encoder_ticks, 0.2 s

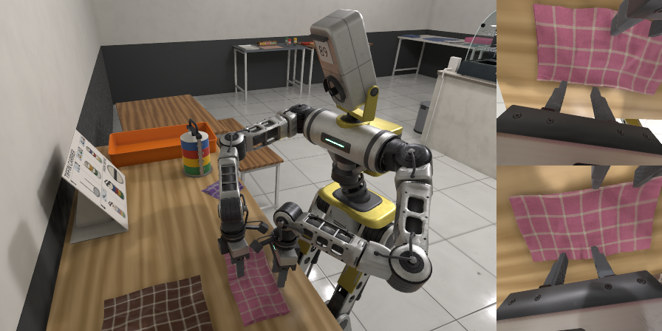R joints 82 6 -96 65 -90 81 73, 490 11 51, -6 2 -100, 23 97 1, 45. L joints 60 34 -72 109 62 -95 44, 412 106 49, 8 -3 -100, -42 -91 -1, 45. Torso joints 397. Base. Camera 848 592 760, -50 -73 -48, -82 57 0
2987,2111,950,2791,1020,2969,2883,45,2726,2434,1232,3285,2759,969,2547,45,397,0,0,2048

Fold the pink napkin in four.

2968,2041,957,2677,1034,2973,2883,45,2710,2399,1226,3279,2717,981,2616,45,397,0,0,2048
